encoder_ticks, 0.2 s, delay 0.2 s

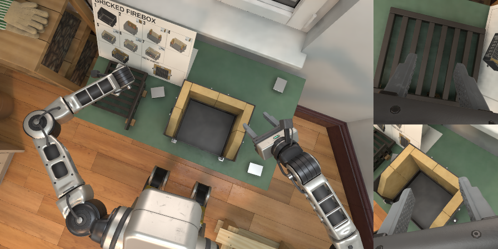R joints 106 60 -86 114 -80 59 6, 478 -140 393, 45 54 -71, 76 -64 0, 60. L joints 85 55 -101 89 -113 91 127, 472 402 143, -1 44 -90, 100 -1 -2, 50. Torso joints 393. Base. Camera 326 20 1184, 9 4 -100, 36 -93 -1
3252,2733,1068,3340,1140,2715,2118,60,3012,2674,904,3063,758,3085,3491,50,393,0,0,2048

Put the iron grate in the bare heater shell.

3252,2732,1068,3339,1140,2715,2118,60,2999,2669,901,3055,750,3074,3498,50,393,0,0,2048
